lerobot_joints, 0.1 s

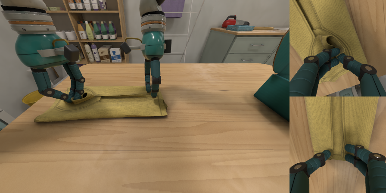R joints 92 30 -82 78 -78 87 -119, 431 -25 35, -30 -3 -95, 95 7 -30, 28, tips 0 -23 145, 12 22 146, -12 22 146. L joints 78 65 -74 113 -94 81 -138, 399 204 37, -8 1 -100, -91 40 8, 0, tips 0 8 145, 12 -3 147, -12 -4 146. Torso joints 469. Base. Head 0 40. Camera 193 0 209, 77 0 -64, 0 -100 0
{"right_j1.pos": 92.0, "right_j2.pos": 30.3, "right_j3.pos": -82.4, "right_j4.pos": 78.2, "right_j5.pos": -78.2, "right_j6.pos": 86.5, "right_j7.pos": -119.3, "right_grip.pos": 22, "right_thumb_x.pos": 0.0, "right_thumb_y.pos": -23.0, "right_thumb_z.pos": 145.3, "right_index_x.pos": 11.5, "right_index_y.pos": 22.2, "right_index_z.pos": 146.5, "right_middle_x.pos": -11.5, "right_middle_y.pos": 21.8, "right_middle_z.pos": 146.4, "left_j1.pos": 78.0, "left_j2.pos": 64.5, "left_j3.pos": -74.4, "left_j4.pos": 113.5, "left_j5.pos": -94.0, "left_j6.pos": 81.1, "left_j7.pos": -137.6, "left_grip.pos": 0, "left_thumb_x.pos": 0.0, "left_thumb_y.pos": 8.2, "left_thumb_z.pos": 145.5, "left_index_x.pos": 11.5, "left_index_y.pos": -3.3, "left_index_z.pos": 147.4, "left_middle_x.pos": -11.5, "left_middle_y.pos": -3.5, "left_middle_z.pos": 146.5, "t1.pos": 469.2, "forward.pos": 0.0, "left.pos": 0.0, "turn_left.pos": 0.0, "pan.pos": 0.0, "tilt.pos": 40.0}

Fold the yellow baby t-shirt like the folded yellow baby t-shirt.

{"right_j1.pos": 91.7, "right_j2.pos": 31.3, "right_j3.pos": -82.3, "right_j4.pos": 81.0, "right_j5.pos": -78.4, "right_j6.pos": 86.0, "right_j7.pos": -117.1, "right_grip.pos": 22, "right_thumb_x.pos": 0.0, "right_thumb_y.pos": -22.8, "right_thumb_z.pos": 145.2, "right_index_x.pos": 11.5, "right_index_y.pos": 22.4, "right_index_z.pos": 146.5, "right_middle_x.pos": -11.5, "right_middle_y.pos": 21.7, "right_middle_z.pos": 146.5, "left_j1.pos": 78.0, "left_j2.pos": 64.6, "left_j3.pos": -74.5, "left_j4.pos": 114.0, "left_j5.pos": -94.1, "left_j6.pos": 81.2, "left_j7.pos": -138.7, "left_grip.pos": 0, "left_thumb_x.pos": 0.0, "left_thumb_y.pos": -2.7, "left_thumb_z.pos": 140.7, "left_index_x.pos": 11.5, "left_index_y.pos": 7.1, "left_index_z.pos": 142.5, "left_middle_x.pos": -11.5, "left_middle_y.pos": 4.1, "left_middle_z.pos": 142.7, "t1.pos": 469.2, "forward.pos": -0.2, "left.pos": 0.3, "turn_left.pos": 0.0, "pan.pos": 0.0, "tilt.pos": 39.9}
